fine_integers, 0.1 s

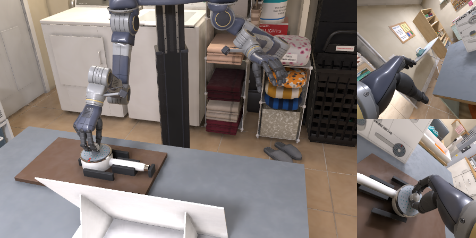R 539 -342 104, 0 1 -100, 87 -49 0, 20, tips 14 29 124, 24 62 125, 7 65 125, -10 41 57, -22 42 51. L 499 271 250, 56 10 -82, -81 -14 -57, 96, tips 15 12 123, 21 -106 124, 4 -106 125, -13 -107 122, -28 -104 102. Base. Camera 1489 -160 726, -86 10 -50, 13 99 -4
53856,-34156,10412,-27049,-15902,-103,1969,1424,2903,12419,2430,6223,12510,658,6522,12507,-989,4107,5660,-2170,4165,5139,49886,27082,24951,-20108,16861,-5328,9600,1503,1197,12309,2110,-10566,12424,397,-10619,12530,-1254,-10691,12154,-2814,-10437,10222,0,0,0

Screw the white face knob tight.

53869,-34242,10375,-30070,-9149,55,474,1600,4460,11997,2282,5542,12294,606,5667,12179,-1029,4243,5578,-2150,4207,5092,49857,27049,24976,-20106,16864,-5334,9600,1499,1195,12310,2112,-10562,12425,396,-10616,12531,-1257,-10691,12153,-2816,-10435,10223,-3,2,2
